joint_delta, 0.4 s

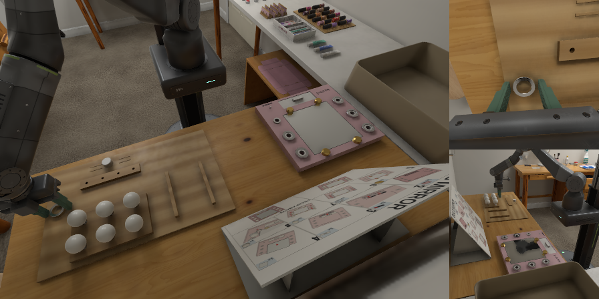R joints 42 67 55 0 58 -41, 503 -492 21, 0 0 -100, 2 100 0, 48. Torso joints 464. Base. Camera 858 -136 553, -56 19 -81, 36 93 -3

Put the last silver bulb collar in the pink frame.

R500501498500502500464 B500500500
